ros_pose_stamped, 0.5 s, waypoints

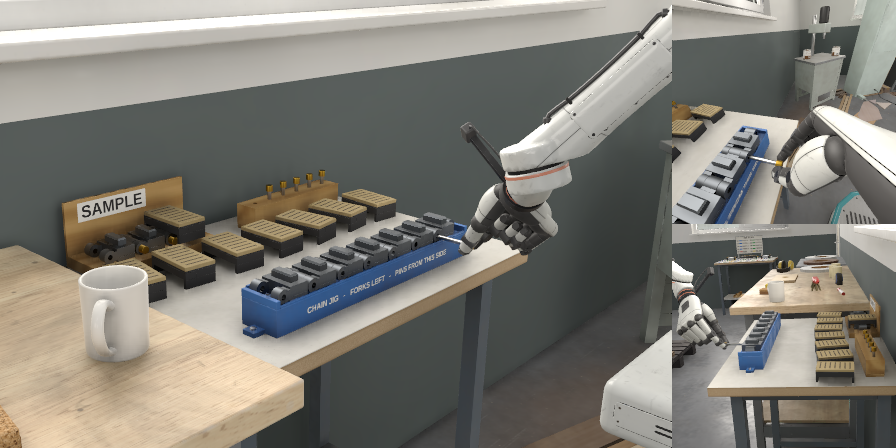R 508 4 62, 61 0 -79, -1 -100 0, 1, tips 22 50 176, 23 80 178, 9 64 89, -14 61 79, -31 59 72. Base. Camera -210 1168 538, 63 -71 -32, -74 -67 2
pose: {position: {x: 0.5076, y: 0.0045, z: 0.0619}, orientation: {x: 0.947, y: -0.003, z: 0.321, w: 0.001}}
gripper: {position: 0.0006}
thumb: {thumb_x: 0.0215, thumb_y: 0.0504, thumb_z: 0.1761}
index: {index_x: 0.0229, index_y: 0.0804, index_z: 0.1780}
middle: {middle_x: 0.0094, middle_y: 0.0642, middle_z: 0.0893}
ring: {ring_x: -0.0140, ring_y: 0.0610, ring_z: 0.0795}
little: {little_x: -0.0311, little_y: 0.0591, little_z: 0.0722}
base: {forward: 0.0000, left: 0.0000, turn_left: 0.000}

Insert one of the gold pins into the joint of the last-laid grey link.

pose: {position: {x: 0.5150, y: 0.0048, z: 0.0623}, orientation: {x: 0.947, y: -0.003, z: 0.321, w: 0.002}}
gripper: {position: 0.0000}
thumb: {thumb_x: 0.0225, thumb_y: 0.0589, thumb_z: 0.1738}
index: {index_x: 0.0247, index_y: 0.0711, index_z: 0.1746}
middle: {middle_x: 0.0093, middle_y: 0.0636, middle_z: 0.0896}
ring: {ring_x: -0.0144, ring_y: 0.0607, ring_z: 0.0796}
little: {little_x: -0.0303, little_y: 0.0586, little_z: 0.0727}
